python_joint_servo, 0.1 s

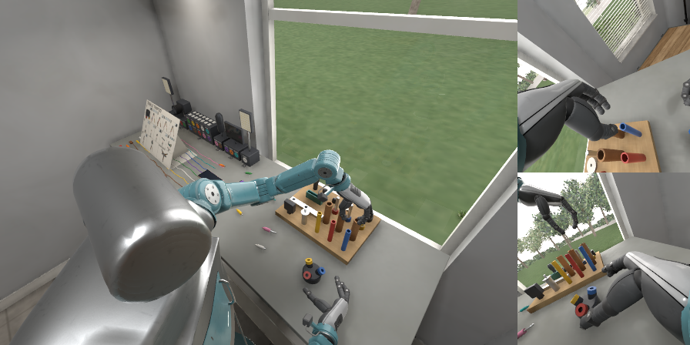R joints 36 7 -64 83 60 -19 45, 408 193 79, -31 88 -36, 94 33 1, 95, tips 15 -9 124, 24 100 126, 6 102 126. L joints 36 44 -2 111 50 -95 7, 506 359 217, 0 0 -100, -98 19 0, 32, tips 15 -23 125, 24 -70 125, 6 -71 125. Torso joints 317. Base. Camera 286 -167 863, -11 75 -65, 99 9 -6
right.servo_j([0.631, 0.128, -1.120, 1.444, 1.042, -0.340, 0.781])
right.gripper.move(0.095)
right.move_thumb(0.015, -0.009, 0.124)
right.move_index(0.024, 0.100, 0.126)
right.move_middle(0.006, 0.102, 0.126)
left.servo_j([0.626, 0.768, -0.026, 1.931, 0.877, -1.656, 0.126])
left.gripper.move(0.032)
left.move_thumb(0.015, -0.023, 0.125)
left.move_index(0.024, -0.070, 0.125)
left.move_middle(0.006, -0.071, 0.125)
torso.move(0.317)
base.move(0.000, 0.000, 0.000)

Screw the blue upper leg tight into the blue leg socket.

right.servo_j([0.602, 0.120, -1.069, 1.488, 0.981, -0.389, 0.792])
right.gripper.move(0.094)
right.move_thumb(0.015, -0.009, 0.125)
right.move_index(0.024, 0.102, 0.126)
left.servo_j([0.632, 0.798, -0.022, 1.961, 0.906, -1.656, 0.151])
left.move_thumb(0.016, -0.023, 0.125)
left.move_index(0.023, -0.070, 0.126)
torso.move(0.293)
